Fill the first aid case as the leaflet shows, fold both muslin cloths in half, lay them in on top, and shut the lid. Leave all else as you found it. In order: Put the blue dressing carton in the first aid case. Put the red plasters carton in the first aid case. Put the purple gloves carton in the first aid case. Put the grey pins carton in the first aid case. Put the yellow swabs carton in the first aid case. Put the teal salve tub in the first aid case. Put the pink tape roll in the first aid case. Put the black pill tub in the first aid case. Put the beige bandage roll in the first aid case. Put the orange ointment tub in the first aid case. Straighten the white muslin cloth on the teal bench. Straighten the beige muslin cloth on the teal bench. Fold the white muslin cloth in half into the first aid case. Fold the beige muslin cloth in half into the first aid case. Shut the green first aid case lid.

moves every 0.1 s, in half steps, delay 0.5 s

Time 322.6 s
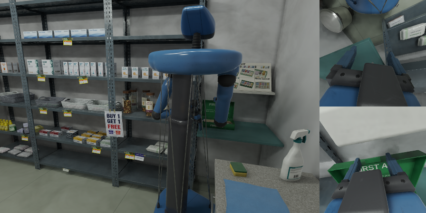C513 R657585710528514595596500472075e621604581 L585637625519598510439504579093e498604621

hold
R500498500500500500497
R500498500500500500496
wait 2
R500500500500500500497
hold
R500500500500500500497
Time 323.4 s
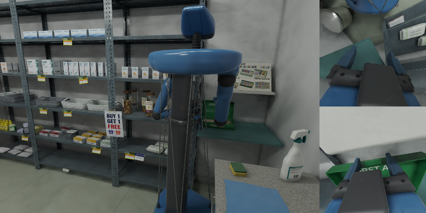C513 R657585712528514595596500472075e622603584 L585637625519598510439504579093e498604621

hold
R500500500500500500497
hold
R501498498500500500497
hold
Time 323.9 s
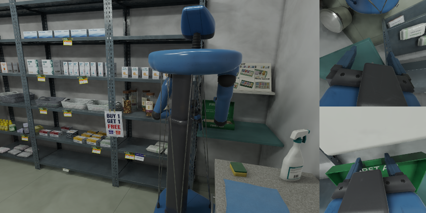C513 R657585713528514595596500472068e622603584 L585637625519598510439504579093e498604621

R500500500500500500497
hold
R500500500500500500497
hold
R500500500500500500497
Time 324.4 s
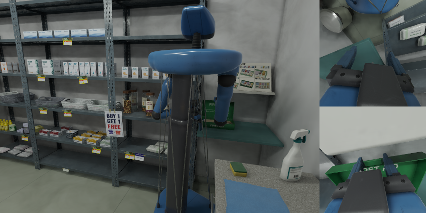C513 R658585713528514595596500472059e622603584 L585637625519598510439504579093e498604621

hold
R500498500500500500497
hold
hold
R501498498500500500496
